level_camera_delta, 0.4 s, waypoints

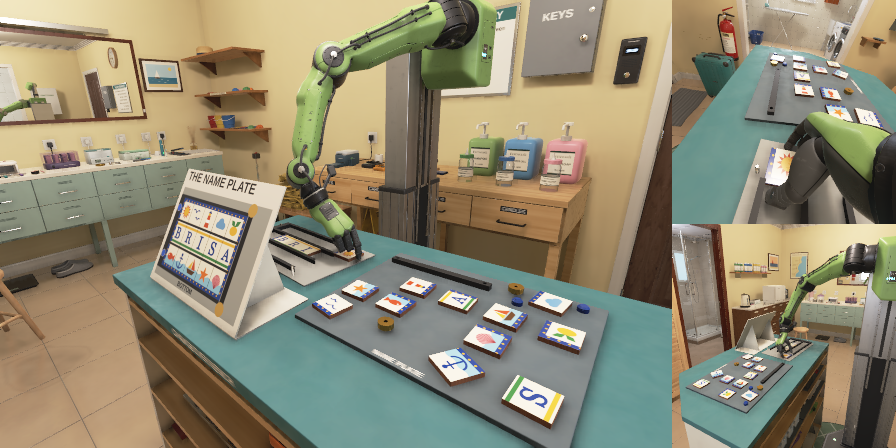R 21 340 827, 23 92 33, 53 16 -83, 42, tips 15 8 125, 15 86 125, 6 44 74, -10 40 66. Base. Camera 367, -1 32 95, 100 3 0

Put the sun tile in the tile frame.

R438496572501507495499t500500500i500499500m500500500r500500499 B500500500
